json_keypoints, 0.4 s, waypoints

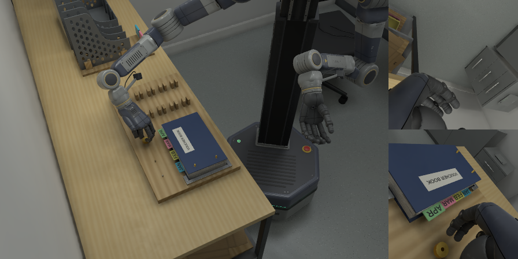R 418 -504 825, 0 0 -100, 50 87 0, 35, tips 15 22 124, 23 72 125, 6 71 125, -10 40 67, -21 39 60. L 459 102 979, 94 34 2, -4 6 100, 30, tips 15 -24 124, 21 -69 126, 4 -69 125, -13 -70 122, -28 -72 109. Base. Camera 1238 -129 1843, -64 -15 -75, -18 98 -3
{"right": {"points": [418.6, -503.7, 945.4, 404.8, -527.6, 825.5, 432.2, -480.2, 825.3], "thumb": [15.0, 21.9, 124.0], "index": [23.4, 71.8, 125.1], "middle": [5.9, 71.4, 124.9], "ring": [-9.8, 40.0, 66.6], "little": [-21.5, 38.8, 60.2]}, "left": {"points": [346.8, 61.1, 977.6, 458.5, 103.7, 1004.3, 460.4, 100.8, 954.6], "thumb": [15.2, -24.2, 124.5], "index": [21.0, -69.0, 125.6], "middle": [4.0, -69.1, 125.3], "ring": [-12.5, -69.8, 121.7], "little": [-27.6, -71.6, 109.0]}, "base": [0.0, 0.0, 0.000]}

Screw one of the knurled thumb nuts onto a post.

{"right": {"points": [418.1, -503.7, 918.1, 408.1, -521.1, 798.2, 428.0, -486.8, 798.1], "thumb": [15.0, 28.0, 124.1], "index": [23.6, 66.8, 125.3], "middle": [5.9, 66.5, 125.1], "ring": [-9.8, 40.0, 65.6], "little": [-21.2, 38.8, 59.5]}, "left": {"points": [346.9, 61.3, 977.5, 458.6, 104.0, 1004.4, 460.5, 101.1, 954.6], "thumb": [15.3, -24.0, 124.5], "index": [20.9, -68.9, 125.6], "middle": [4.1, -69.2, 125.3], "ring": [-12.5, -69.5, 121.7], "little": [-27.7, -71.8, 109.0]}, "base": [-0.1, 0.0, 0.000]}
